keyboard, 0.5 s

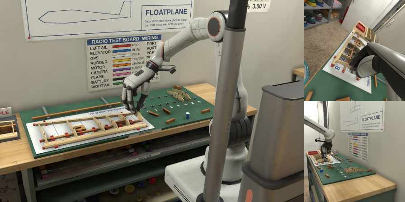R -52 597 1283, -5 100 -4, -89 -6 -45, 0, tips 21 56 177, 33 76 178, 9 77 178, -14 59 84, -30 58 76. Camera 669, 2 40 92, 100 -4 0

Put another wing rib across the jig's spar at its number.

> f12 l1
